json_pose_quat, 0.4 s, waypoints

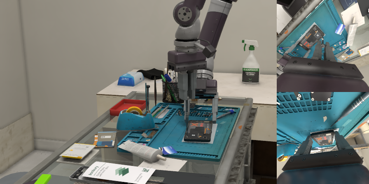R 402 75 25, -8 60 -80, -99 -14 0, 74. L 408 221 142, 0 0 -100, 72 69 0, 14. Base. Camera 121 1414 486, 33 -91 -26, -94 -33 -3
{"right": {"position": [0.402, 0.075, 0.025], "rotation": [0.209, -0.716, 0.621, 0.239], "gripper": 0.074}, "left": {"position": [0.408, 0.221, 0.142], "rotation": [0.001, 0.394, 0.919, -0.001], "gripper": 0.014}, "base": [0.000, 0.000, 0.000]}

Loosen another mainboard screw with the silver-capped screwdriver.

{"right": {"position": [0.402, 0.074, 0.025], "gripper": 0.068}, "left": {"position": [0.409, 0.220, 0.142], "rotation": [0.003, 0.762, 0.648, 0.002], "gripper": 0.000}}
